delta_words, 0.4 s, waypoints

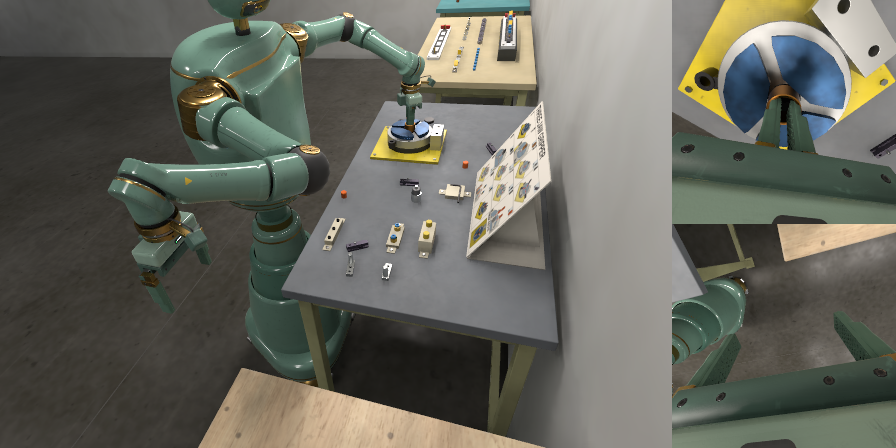R -326 531 521, 0 100 0, -31 0 -95, 110. L 207 709 1436, 0 100 0, 19 0 -98, 9. Base. Camera 805, -6 63 77, 100 10 0

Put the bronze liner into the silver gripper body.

R right 0 L down 5 near 1 open 7 B500500500
